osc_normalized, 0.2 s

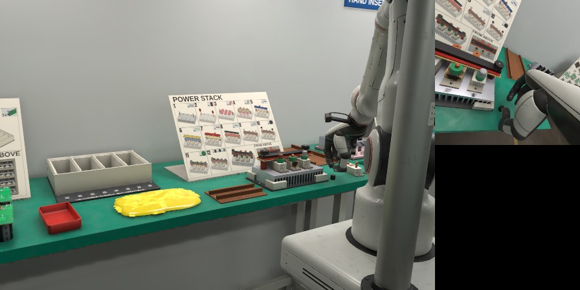R 494 -292 32, 4 -1 -100, 92 -39 4, 10, tips 25 44 154, 25 89 157, 9 62 100, -14 57 89, -30 55 82. Base. Camera -399 670 398, 85 -48 -22, -49 -87 2

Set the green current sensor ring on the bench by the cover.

[0.003, 0.008, 0.183, -0.004, 0.009, -0.012, 0.85, 0.000, 0.000, 0.000, 0.000, 0.000, 0.000, 0.000, -0.002, 0.010, 0.001, -0.002, 0.010, 0.003, -0.002, 0.008, 0.000, 0.000, 0.000]
